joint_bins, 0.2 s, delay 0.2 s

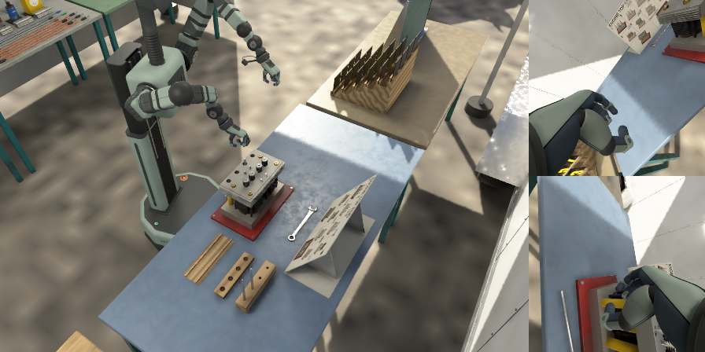R joints 126 17 54 129 64 25 -7, 456 -118 161, 9 -28 -96, 96 29 1, 15, tips 13 19 91, 14 57 92, 5 37 62, -8 34 56. L joints 162 26 14 119 17 -9 -29, 500 204 282, 0 0 -100, -96 29 0, 14, tips 14 -21 90, 14 -59 91, 5 -36 62, -8 -34 56. Torso joints 722. Base. Camera 983 -1350 1428, -22 64 -74, 95 31 -1

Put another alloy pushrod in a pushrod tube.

117 103 114 113 131 124 156 41 128 127 129 127 130 129 128 128 128 128 127 128 127 128 128 129 128 129 128 43 128 128 128 128 128 128 128 128 128 128 128 128 129 128 128 128
